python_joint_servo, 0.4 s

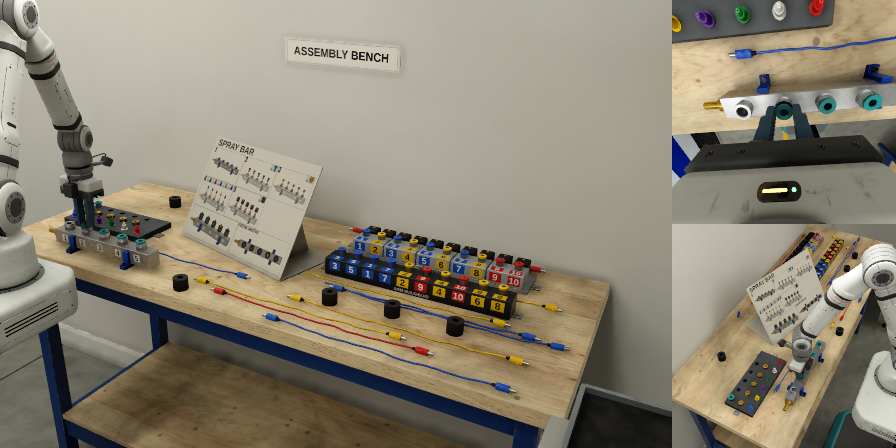R joints -21 21 133 0 27 22, 409 136 88, -1 0 -100, -2 -100 0, 24. Torso joints 547. Base. Camera -716 -1198 741, 82 43 -38, 47 -88 1
arm.servo_j([-0.370, 0.369, 2.317, 0.002, 0.463, 0.384])
arm.gripper.move(0.024)
torso.move(0.547)
base.move(0.000, 0.000, 0.000)

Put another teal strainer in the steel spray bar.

arm.servo_j([-0.370, 0.386, 2.319, 0.002, 0.446, 0.384])
arm.gripper.move(0.035)
